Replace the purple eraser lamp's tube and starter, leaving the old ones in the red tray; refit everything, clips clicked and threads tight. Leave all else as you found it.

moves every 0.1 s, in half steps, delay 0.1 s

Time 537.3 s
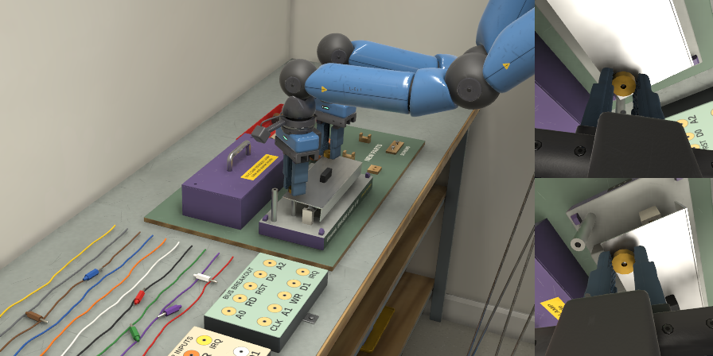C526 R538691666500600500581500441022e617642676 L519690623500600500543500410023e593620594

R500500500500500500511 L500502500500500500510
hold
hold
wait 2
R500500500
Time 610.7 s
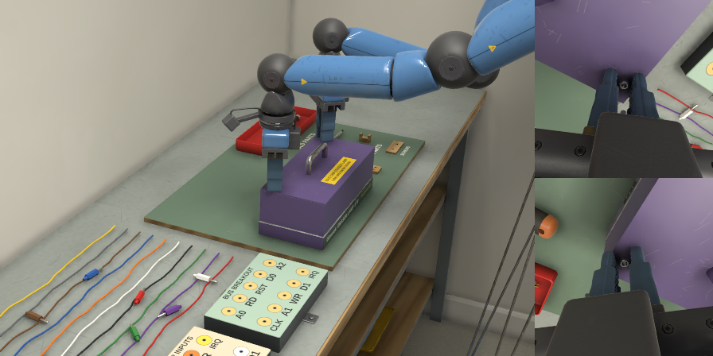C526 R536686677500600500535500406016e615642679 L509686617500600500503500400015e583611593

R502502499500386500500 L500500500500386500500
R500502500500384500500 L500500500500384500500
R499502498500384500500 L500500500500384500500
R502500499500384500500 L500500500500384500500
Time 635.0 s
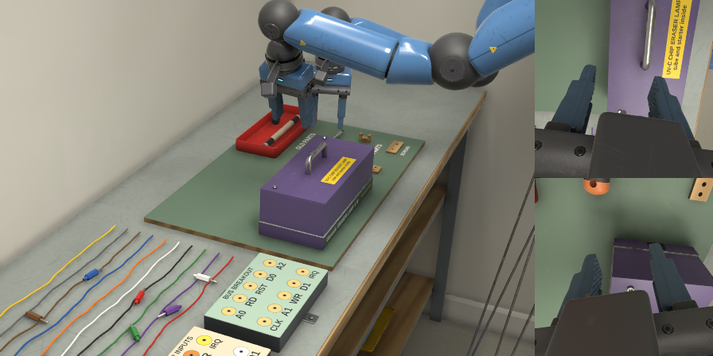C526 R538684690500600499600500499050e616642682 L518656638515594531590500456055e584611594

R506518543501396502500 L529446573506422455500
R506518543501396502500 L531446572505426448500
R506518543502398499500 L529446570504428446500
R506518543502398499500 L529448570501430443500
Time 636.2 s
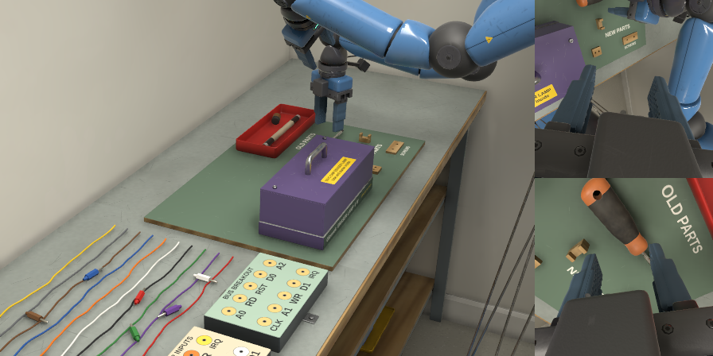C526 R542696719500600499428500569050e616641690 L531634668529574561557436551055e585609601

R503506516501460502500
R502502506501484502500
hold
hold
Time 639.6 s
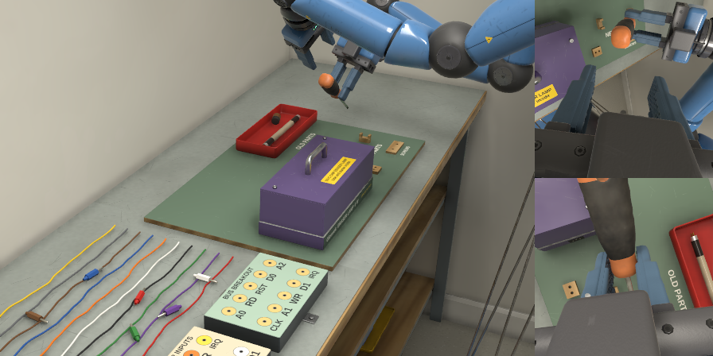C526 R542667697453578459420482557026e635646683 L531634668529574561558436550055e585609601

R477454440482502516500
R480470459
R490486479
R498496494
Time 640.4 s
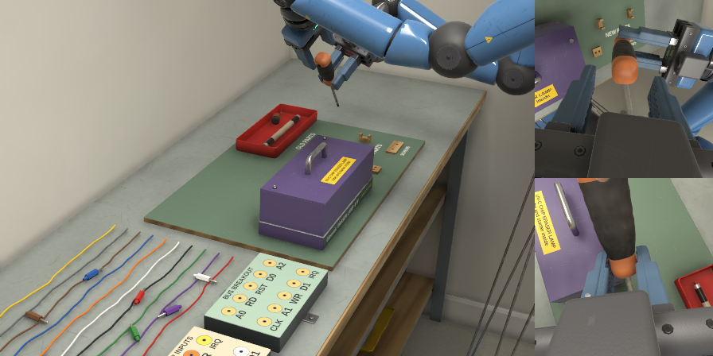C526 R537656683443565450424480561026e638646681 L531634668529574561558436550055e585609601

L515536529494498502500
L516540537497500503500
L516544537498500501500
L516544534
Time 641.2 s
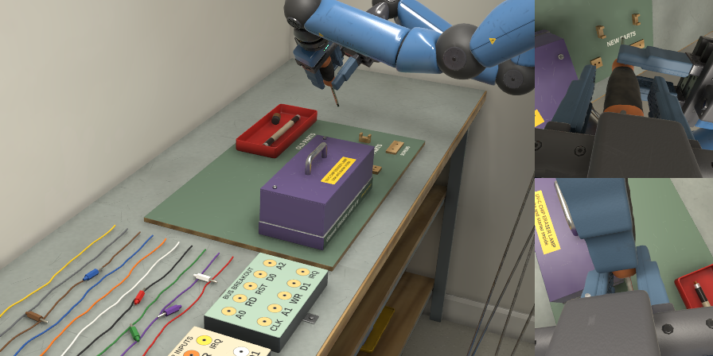C526 R537656683443565450424480561026e638646681 L537650681527576559558439553055e590611607

hold
hold
L502500499500500500460
L502500499500500500460
L500498500500500500460
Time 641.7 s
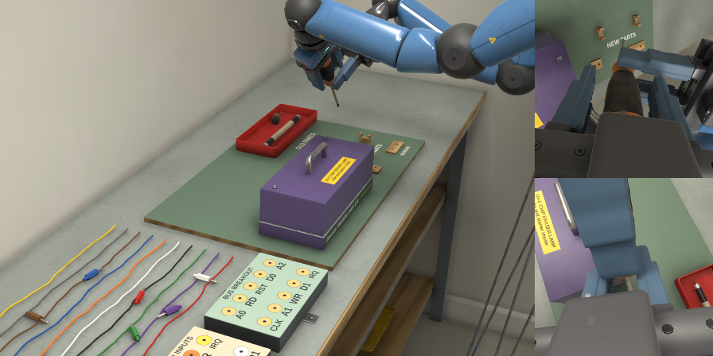C526 R537656683443565450424480561026e638646681 L537650681527576559558439553055e590611607

L500498500500500500460
L500498500500500500466
hold
hold
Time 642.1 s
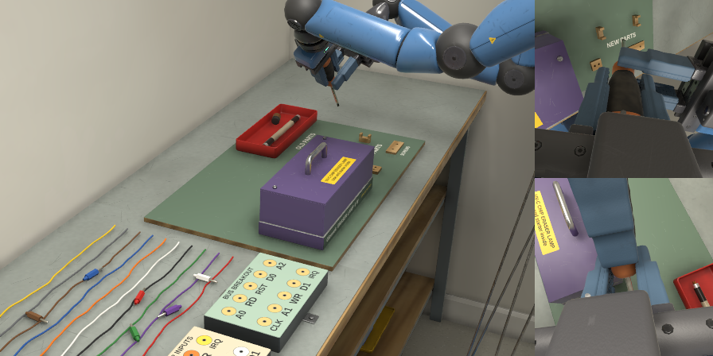C526 R536656683442565451424479562026e638646681 L536650682527576559558438553030e590611607

R502498499499496498500
hold
hold
hold
hold
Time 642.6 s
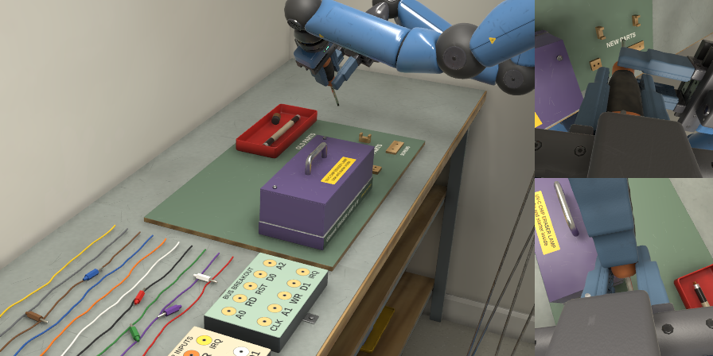C526 R536655683443565450424480561026e638646681 L536650682527576559557438554030e590611607

R502500499499500498524
hold
L501500502
hold
hold
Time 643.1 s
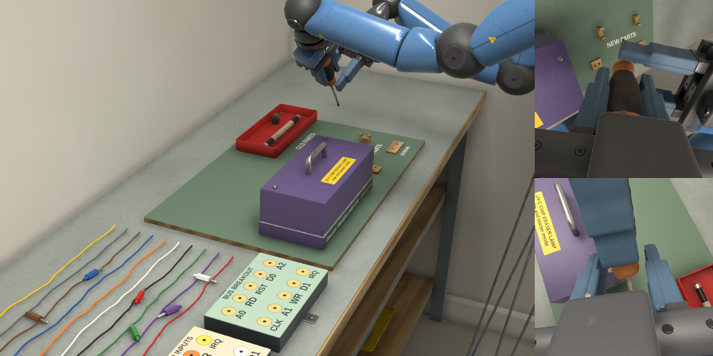C526 R537656683443565450424480562049e638646681 L537650682527576558558439553030e590611608

hold
R507492508
R517478517
R530466525502498499500 L502498499495490494500
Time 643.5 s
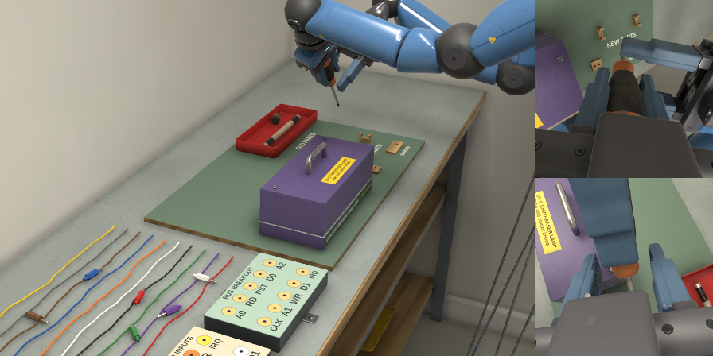C526 R537655684443565450424481562050e638646681 L537651682527576559558439553030e590611608

R538462531503498497500 L502498499484474485500
R532482531506496492500 L500500497473456476500
R520518523511492485500 L500500497464438468500
R507558518514488480500 L502500496461426465500
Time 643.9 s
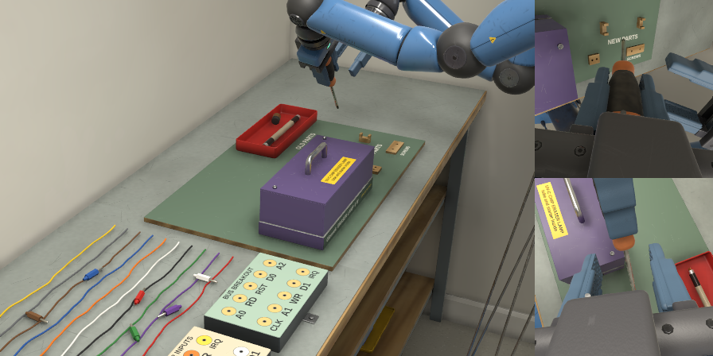C526 R544649690446568450422481560050e637646682 L537651681525580554540440570030e590611609

R503588519516486473500 L499500496460422466500
R501600520519484470500 L499502496461420468500
R503604521521484469500 L500498494464418471500
R503590519517486474500 L502500496465416475500
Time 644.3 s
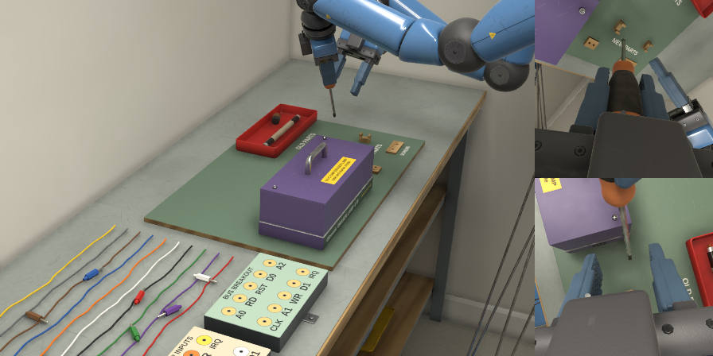C526 R545666694465582455413491549050e632645685 L537651680518589541477463590030e592610612

R503564513513490481500 L500498494466414479500
R502538509508494488500 L500498494469414482500
L502496496471412485500
L502498493471412488500
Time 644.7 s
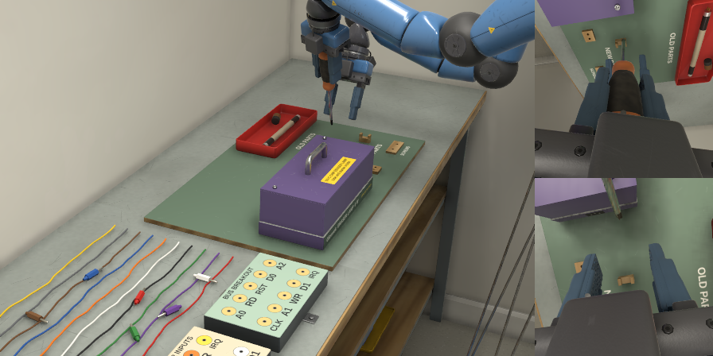C526 R545682697483590461409500541050e626644687 L536651679512596527421492561030e593608616

R502498499 L502498493472410492500
L500496494475410495500
L499496496476410500500
L499498496479420503500
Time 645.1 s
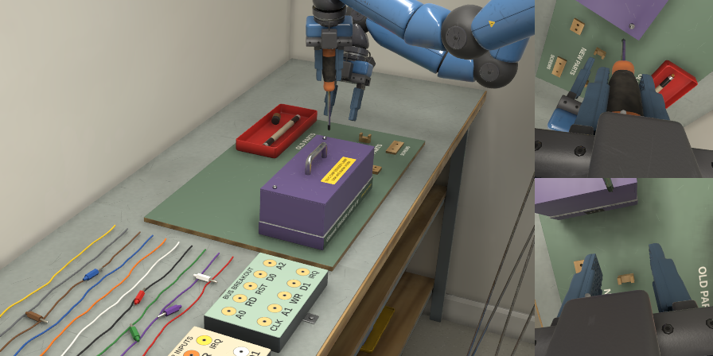C526 R546682697483590461409500541050e626644687 L537650678505599512400505497030e594606620

L502498496484436503500
L502496499493458504500
L502498499497482503500
L502500499
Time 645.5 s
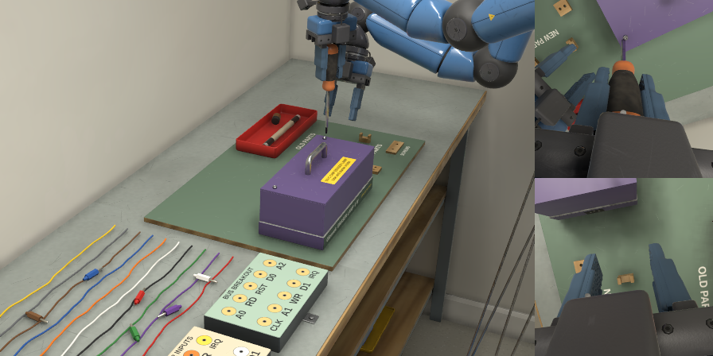C526 R546682697483590461409500541050e627644687 L537650677499600501413500450030e595604624

hold
hold
L497504500500506500500
L494510500500512500500
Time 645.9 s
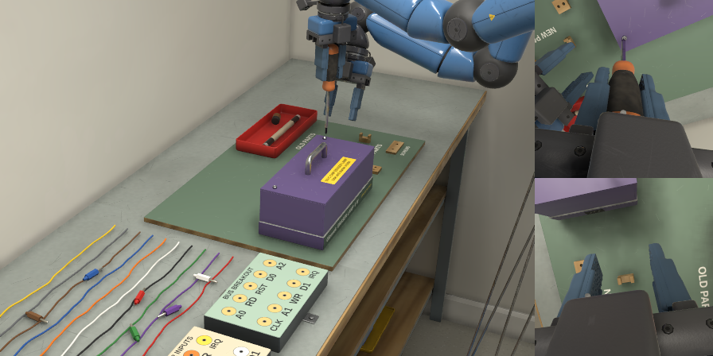C526 R546682697483590461409500541050e627644687 L537650677499600500414499449030e595604624

L497510500500514500500
L500508500501512502500
L503508500501512502500
L503506500500514500500
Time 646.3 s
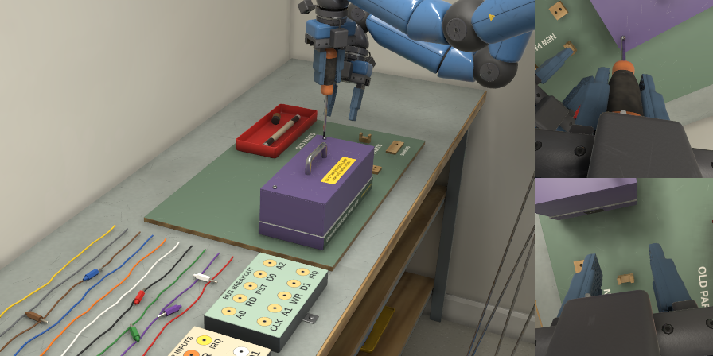C526 R546682697483590461409500541050e627644687 L536653677499600501409499458030e595604624

L500506500500518500500
L500508500500526500500
L500508500500548500500
L500508500500568500500
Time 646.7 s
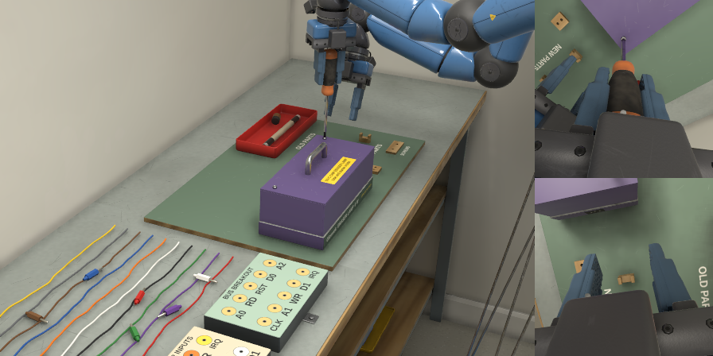C526 R546682697483590461409500541050e627644687 L536653677499600501403499475030e595604624

L500508500500576500500
L499508498500578500500
L499508498500580500500
L499508498500578500500
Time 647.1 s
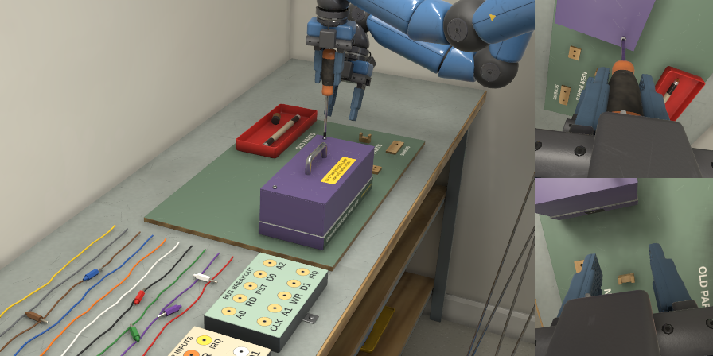C526 R546682697483590461409500541050e627644687 L536653677499600501405499532030e595604623

L499508498500578500500
L499508498500578500500
L500508500500578500500
L500508500500580500500
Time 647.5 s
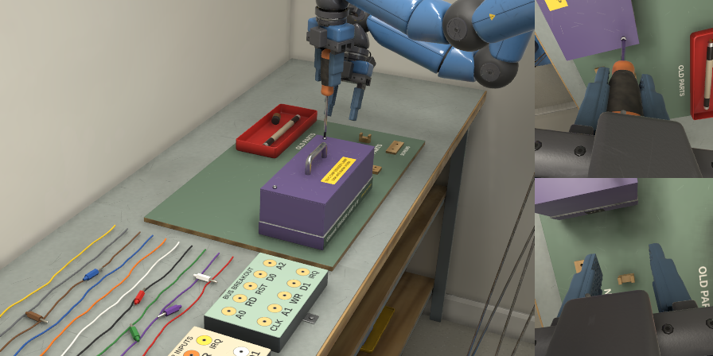C526 R546682697483590461409500541050e627644687 L536653677500600501440499580030e595604623

L500508500500578500500
L499508498502578499500
L499508498502578499500
L500508500501578502500
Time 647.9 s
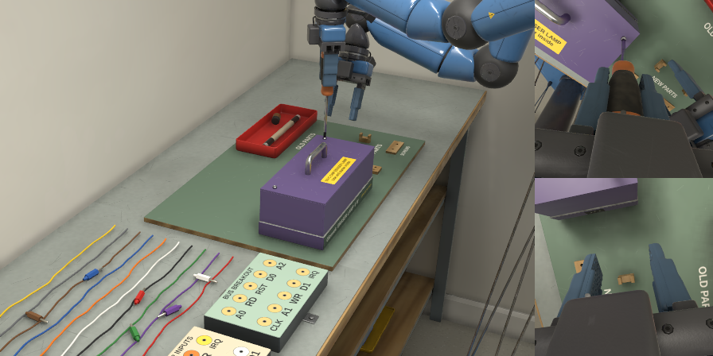C526 R546682697483590461409500541050e627644687 L536653677501600501496499600030e594603624

L500508500501580502500
L498508501500580500500
L498508501500578500500
L500508500500578500500
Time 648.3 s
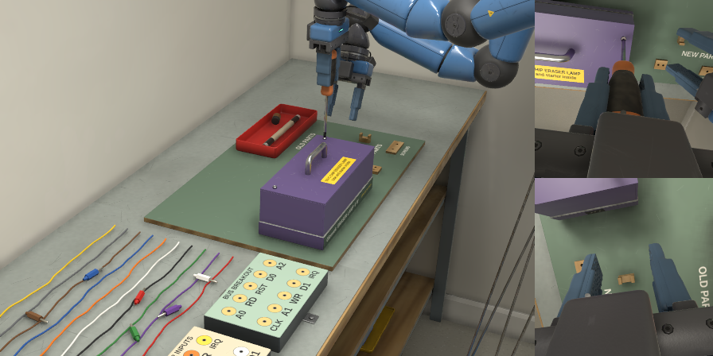C526 R546682697483590461409500541050e627644687 L536653677502600500553499585030e594602624

L500508500500578500500
L500508500502578499500
L500506500503580500500
L500506500501580502500
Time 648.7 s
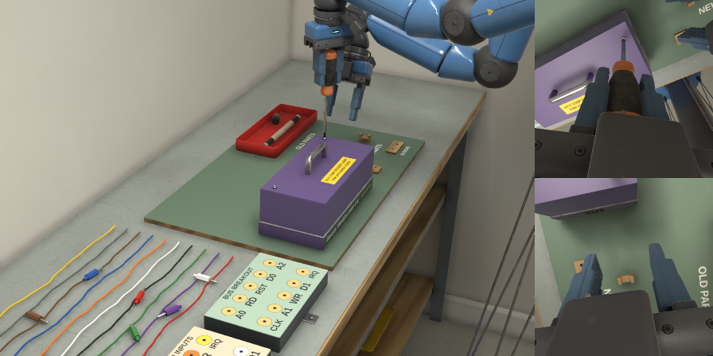C526 R546682697483590461409500541050e627644687 L536653677502600499592498540030e594601624

L500506500500578500500
L498506501500578500500
L500506500500580500500
L500506500500580500500
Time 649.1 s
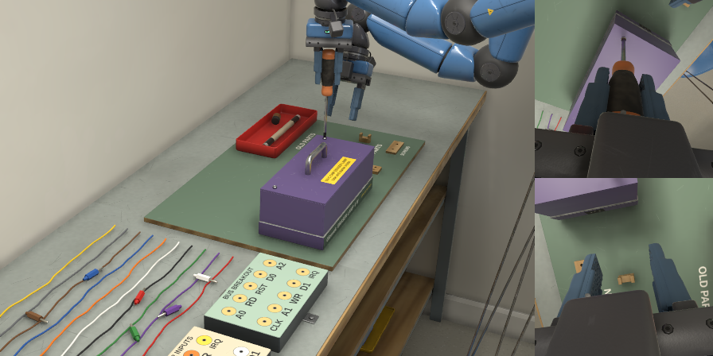C526 R546682697483590461409500541050e627644687 L536653677501600499598498482030e594601625

L500506500500580500500
L500506500501578502500
L500506500501560502500
L500506500500540500500
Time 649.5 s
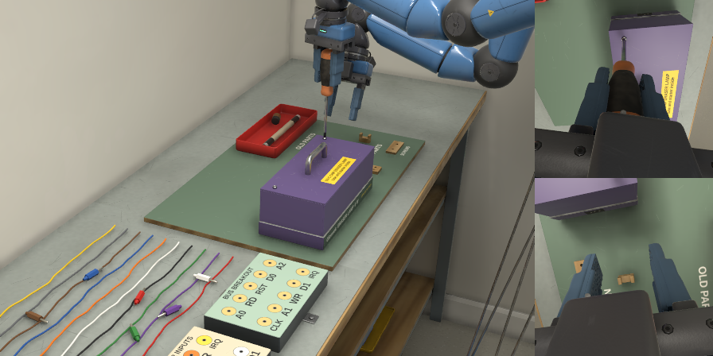C526 R546682697483590461409500541050e627644687 L536653677500600499574499432030e594602625

L501506502500532500500
L503506500500530500500
L502506499500530497500
L502506499500530497500
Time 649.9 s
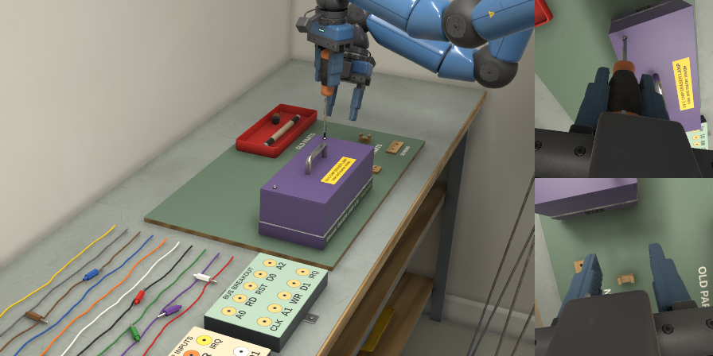C526 R546682697483590461409500541050e627644687 L536653678499600499558499418030e595603624

L500500500500494500500
hold
hold
hold
